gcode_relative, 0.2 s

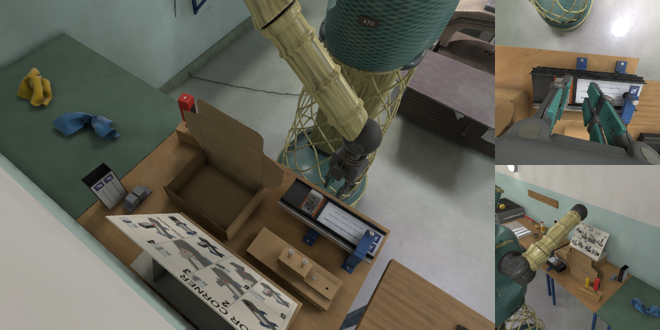R 588 125 186, 0 0 -100, 31 95 0, 30. Base. Camera 1102 125 988, -46 -27 -84, -51 86 0

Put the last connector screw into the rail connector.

G91 G1 X26.1 Y30.9 Z12.9 A0.0 B-0.1 C-11.5 S30.6
